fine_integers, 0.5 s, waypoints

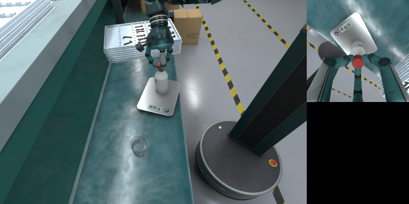R 313 -449 177, 0 -1 -100, -56 -83 1, 23, tips 0 -19 152, 17 10 152, -18 11 150. Camera 691 -82 584, -42 -47 -77, -71 70 -4
31330,-44948,17732,29982,-9147,-6,2296,0,-1916,15161,1657,957,15156,-1823,1052,15049

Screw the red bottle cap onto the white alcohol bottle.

31288,-44871,17710,30021,-9175,21,807,-100,-262,14358,-792,357,13959,969,-543,13350
